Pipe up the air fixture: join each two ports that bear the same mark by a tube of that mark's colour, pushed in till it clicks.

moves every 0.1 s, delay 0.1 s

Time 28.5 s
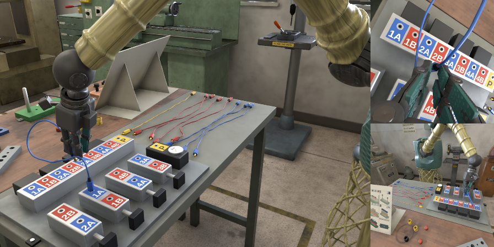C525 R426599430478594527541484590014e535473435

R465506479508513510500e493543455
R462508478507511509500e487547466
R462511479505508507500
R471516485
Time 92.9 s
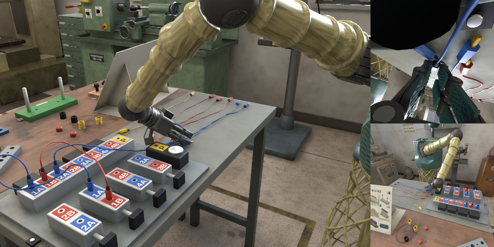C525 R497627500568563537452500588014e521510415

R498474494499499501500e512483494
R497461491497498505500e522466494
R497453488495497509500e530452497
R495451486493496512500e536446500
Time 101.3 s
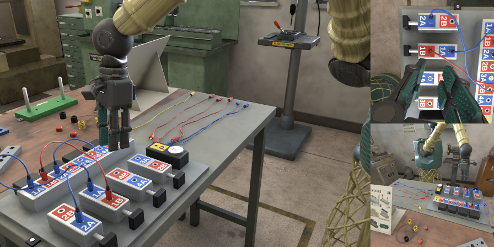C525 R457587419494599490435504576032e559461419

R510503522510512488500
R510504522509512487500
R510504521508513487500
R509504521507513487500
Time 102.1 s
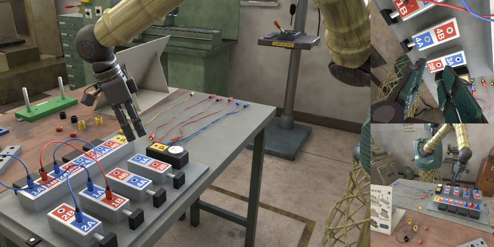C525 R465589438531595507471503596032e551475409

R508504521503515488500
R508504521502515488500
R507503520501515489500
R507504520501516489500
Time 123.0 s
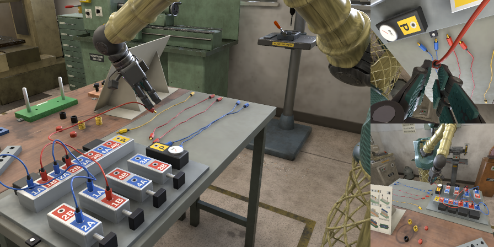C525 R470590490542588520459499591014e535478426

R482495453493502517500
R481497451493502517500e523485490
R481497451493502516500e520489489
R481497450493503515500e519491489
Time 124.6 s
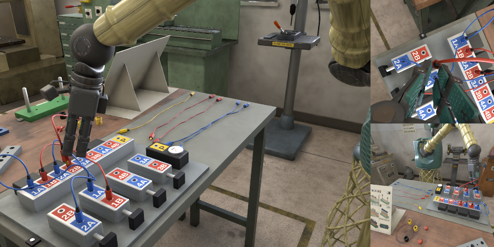C525 R435587406470595493472499596014e559476401

R495535489
R498541495
R499537498
R500528499e489511499
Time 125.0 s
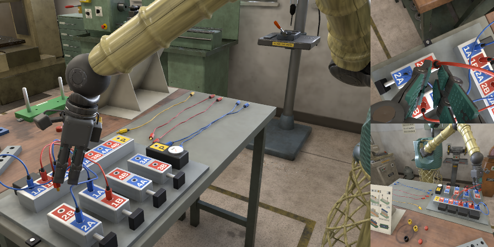C525 R432601400468594492473499596014e554484397

R501514500e494506499
Re498502500
hold
hold
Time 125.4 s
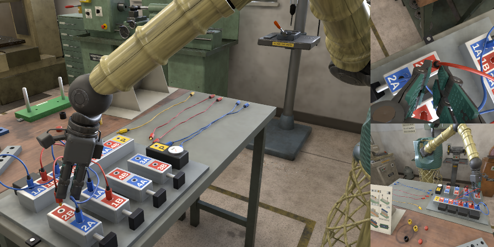C525 R432608400468594492473499596014e551487397

hold
R500501499
R500503499
R500504499
R500503498
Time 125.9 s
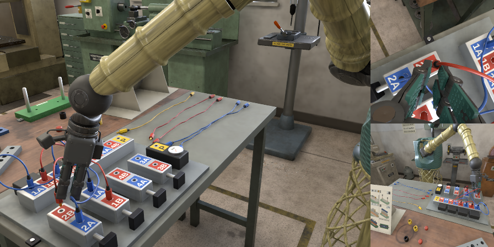C525 R432609399468594492473499596014e550487397

R500503498
R500504499
R500505500
R500505500
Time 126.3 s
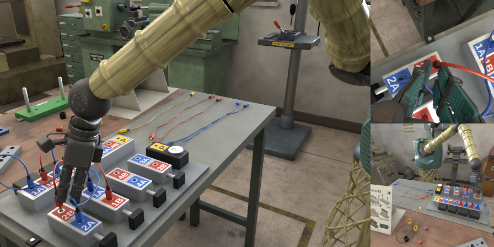C525 R432611399468594492473499596014e550488397

R501505500
R501505500
hold
hold
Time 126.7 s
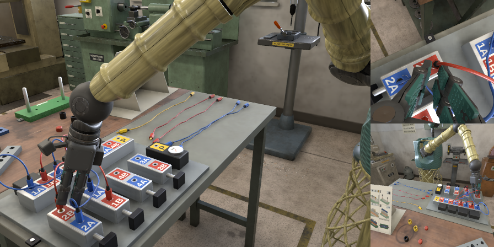C525 R432612399467594492473499596014e549489397

hold
R500507500e497506498
R500511500e496508498
R500514500e495508499
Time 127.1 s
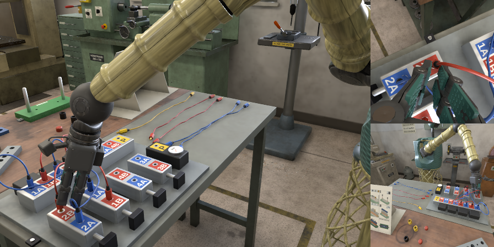C525 R432613399467594492473499596014e549489397

R499516500500500499500e494508499
R499520500e492511498
R499522500
R499522500
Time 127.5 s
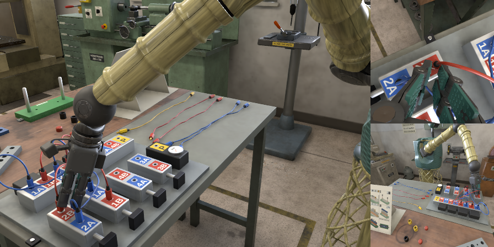C525 R432614399465593491473499596014e548489398

R499519500
R499513500
R499509500
R500504500
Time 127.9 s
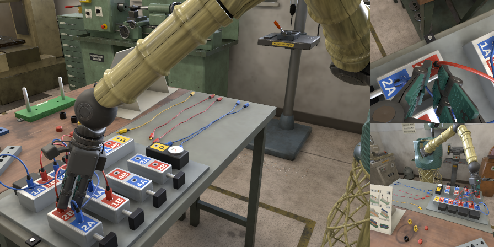C525 R432615399465593491473499596014e548489398

R500500500
R500499500
R500498500
hold
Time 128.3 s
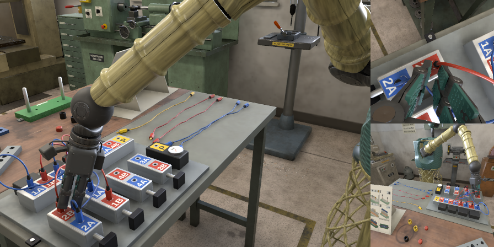C525 R432615399467594492473499596014e548490397

hold
R500498500500500500510
R500498500500500500507
hold
hold
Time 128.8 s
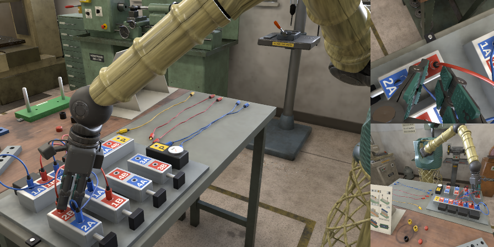C525 R432614399468594492473499596024e548490397

R502494501
R506483502
R510468503e518482499
R513456503e525477498
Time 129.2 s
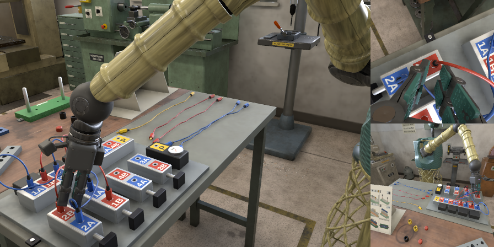C525 R433611399468594492473499596022e550487398

R514454503501500499500e526478498
R513458505501501497500e523483497
R513469510502504494500e516491496
R514481517503507489500e506499496
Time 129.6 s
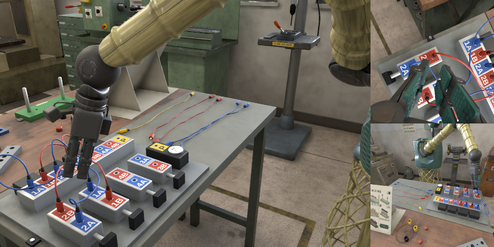C525 R439592401469595492474499596022e561478397

R514490521503509485500e496505498
R513495523503510484500e489507502
R512499523502511484511e485508505
R512500524501511484500e481508508
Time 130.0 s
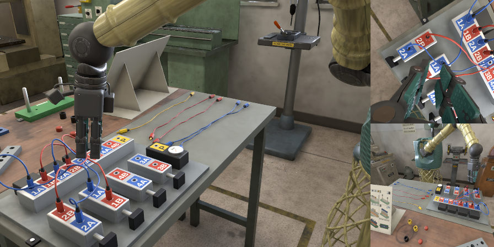C525 R445586409487599499486499599022e561478396

R511501524501511484500
R511503524501511484500
R510503523500511484500
R510504523499512484500
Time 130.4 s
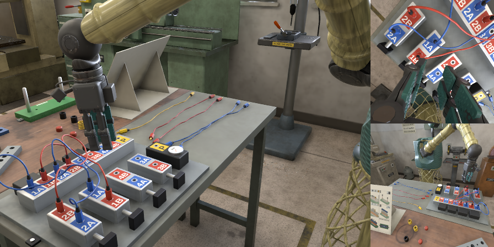C525 R450587419510599500502499600033e553481401

R510504523498512485500
R510504524497512486500e477506520
R510504524497513486500
R509504523496514487500
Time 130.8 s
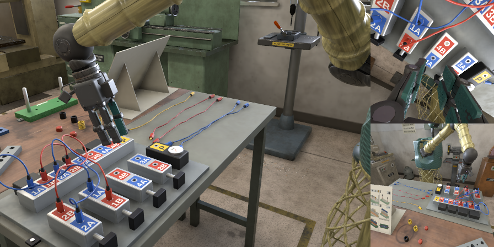C525 R454588430532595494520500598033e543483409

R509504523496514488500
R509504524495514488500
R509505523495514489500
R509505523495515490500e483503525
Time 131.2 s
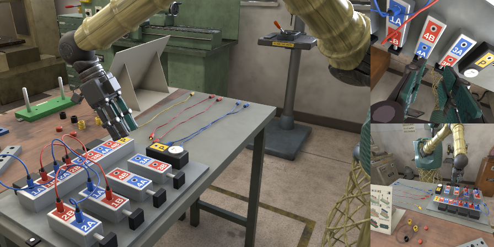C525 R458590440546586479541500591033e533484420

R510504523494515491500e484502525
R510504523494515491500
R510504524494516492500
R509505524494516493500
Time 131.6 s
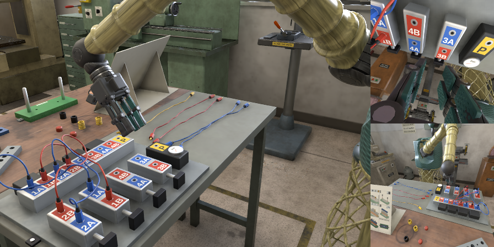C525 R462593450551577461561500580033e527485432

R509504523493516494500
R510504522493517494500e491498528
R510505522494517495500
R510505522494517496500
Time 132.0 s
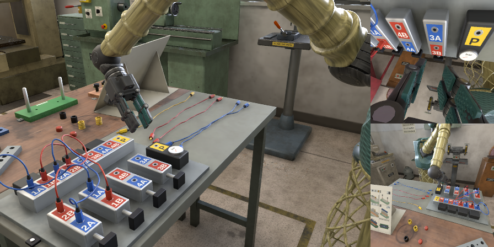C525 R466595461546567441579501562033e522483445

R510504522494517496500
R510504522494517497500e497496528
R510505521494518498500e498496527
R510504520494518498500e499495528
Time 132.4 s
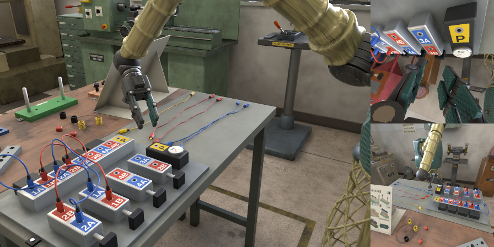C525 R470597471531558425592500539033e520481458

R511504521494517498500e499495528
R511504521494517499500e500496528
R511505520494518499500e501496527
R511505519495518500500e502496527
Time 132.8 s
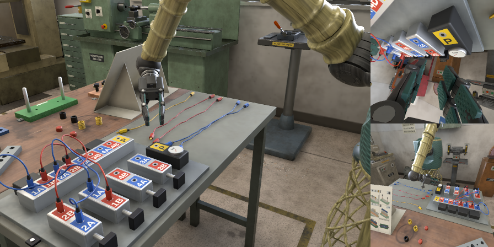C525 R475600480511550414599501512033e520479470

R511505519495518500500e502496526
R511505519495518500500e502497526
R511507519496518501500e503498526
R511507519496518501500e503499526
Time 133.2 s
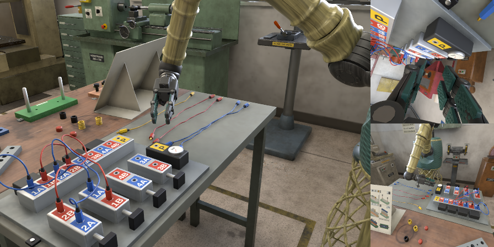C525 R479602489486542411599500485033e521477482

R511507517495518501500e502500525
R511508517496518502500
R510509516496518502500
R510510516496518502500
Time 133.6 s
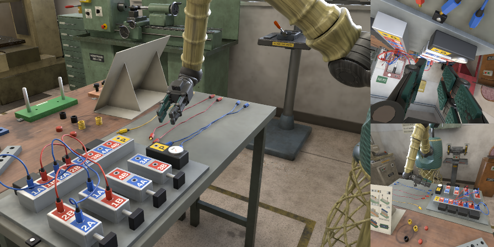C525 R484606497460536415591501458033e522477493

R510513515497518502500e499508525
R509517512497518502500e496513525
R507522508498515502500
R504525504499510502500
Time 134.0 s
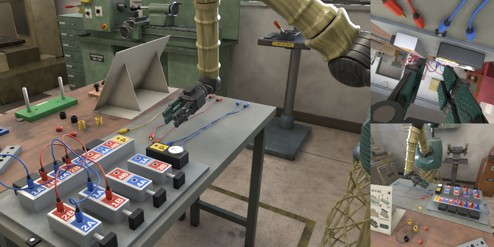C525 R488612503438530428576500435033e522481505

R501519501499505501500
R501509500
R501501499
hold
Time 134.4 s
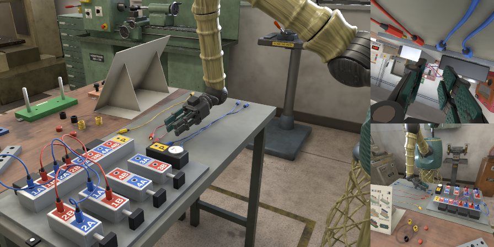C525 R489620505430527434569500428033e519487514

hold
hold
R497507497500500500489
R494513493
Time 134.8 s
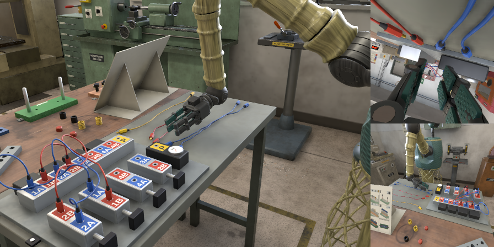C525 R489620505430528434569501428033e519487513

R494516493
R496515495e493514504
R499515498500500499500
R500513499
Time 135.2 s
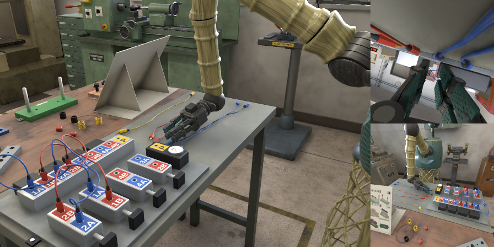C525 R486626502430527434569500428022e517493516

R501508500
R501504500
R501502500500500500490
R501502500500500500490
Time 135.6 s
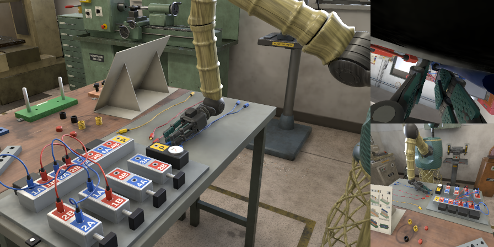C525 R486630502431527433569500428022e516496518

R501502500501500499490
R500502500501500499492
R500502500501500499492
R500502500501500499493
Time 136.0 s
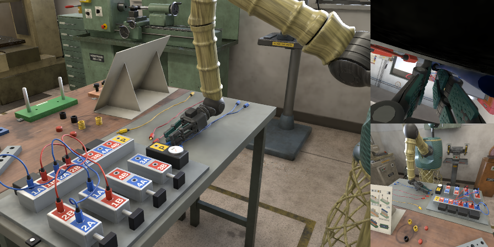C525 R486630502431527433569500428015e516497518

hold
hold
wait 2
R500491499502499498500
R499481497504498496500
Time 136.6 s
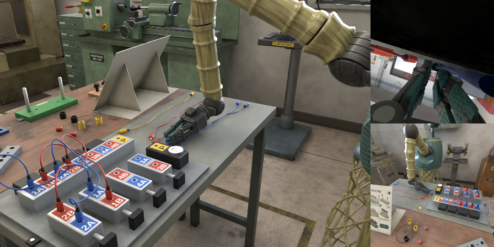C525 R486630502431527433569500428014e516496518

R498476495508495493500e507466455
R498477493511492490500e508467444
R498480492512491489500e509471441
R498482492513491490500e509477443
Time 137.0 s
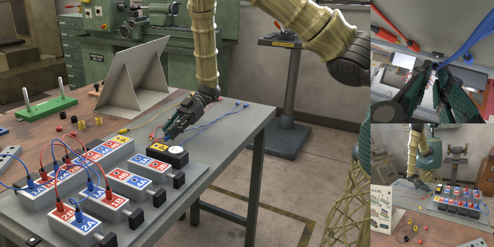C525 R485623501437538432573500432014e519483501

R498483494513491491500e509482445
R496485496513491490500
R495487497513490491500
R496486495513490492500
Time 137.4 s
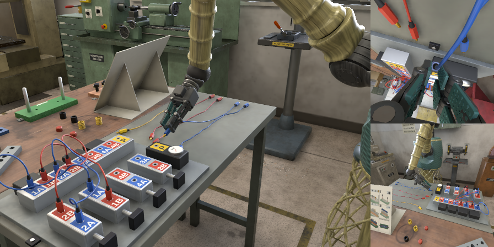C525 R484614498456562435583500444014e523474476

R497484493514490493500e511496447
R498484492514489493500e511500447
R497485493514488494500e511502452
R496487494513488494500e511505456
